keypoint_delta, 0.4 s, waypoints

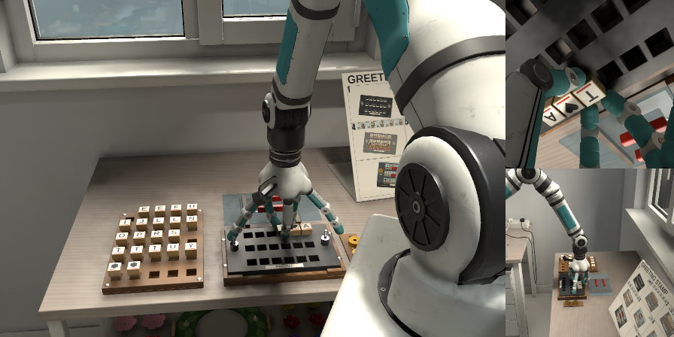R 59 573 804, 0 100 -1, -9 1 100, 23, tips 0 -20 147, 105 -34 135, 11 15 146, -12 16 147, -105 -34 135. Base. Camera 1350, 0 48 88, 100 1 0

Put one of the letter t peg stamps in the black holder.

R500502500501499495500499504t500499500i500500500m501501500r499501500l500500500 B500500500
